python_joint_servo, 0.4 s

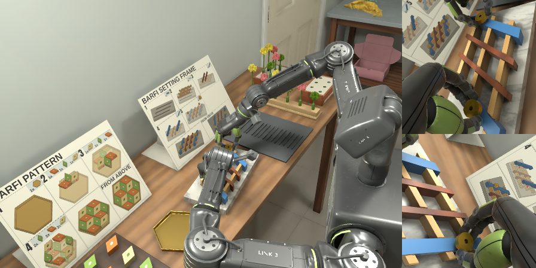R joints -23 123 15 116 101 -33 20, 461 -303 69, -1 -1 -100, 93 36 -1, 19, tips 15 29 124, 24 64 125, 6 62 125, -10 41 58, -21 41 53. L joints 97 16 -89 99 79 -60 32, 446 -100 69, 0 1 -100, -55 84 0, 19, tips 15 -29 124, 24 -64 125, 6 -63 125, -10 -41 57, -22 -41 52. Torso joints 273. Base. Camera 158 746 932, 29 -75 -59, -95 -32 -7
right.servo_j([-0.394, 2.144, 0.268, 2.023, 1.767, -0.578, 0.341])
right.gripper.move(0.019)
right.move_thumb(0.015, 0.029, 0.124)
right.move_index(0.024, 0.064, 0.125)
right.move_middle(0.006, 0.062, 0.125)
right.move_ring(-0.010, 0.041, 0.058)
right.move_little(-0.021, 0.041, 0.053)
left.servo_j([1.701, 0.273, -1.548, 1.734, 1.377, -1.044, 0.555])
left.gripper.move(0.019)
left.move_thumb(0.015, -0.029, 0.124)
left.move_index(0.024, -0.064, 0.125)
left.move_middle(0.006, -0.063, 0.125)
left.move_ring(-0.010, -0.041, 0.057)
left.move_little(-0.022, -0.041, 0.052)
torso.move(0.273)
base.move(0.000, 0.000, 0.000)

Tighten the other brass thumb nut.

right.servo_j([-0.407, 2.284, 0.290, 2.139, 1.342, -0.746, 1.277])
right.gripper.move(0.004)
right.move_thumb(0.018, 0.044, 0.120)
right.move_index(0.022, 0.055, 0.123)
right.move_middle(0.006, 0.054, 0.122)
right.move_ring(-0.011, 0.043, 0.056)
right.move_little(-0.021, 0.041, 0.051)
left.servo_j([1.611, 0.257, -1.449, 1.544, 1.740, -1.069, -0.224])
left.gripper.move(0.004)
left.move_thumb(0.016, -0.041, 0.121)
left.move_index(0.023, -0.057, 0.124)
left.move_middle(0.006, -0.059, 0.124)
left.move_ring(-0.010, -0.042, 0.056)
left.move_little(-0.022, -0.042, 0.051)
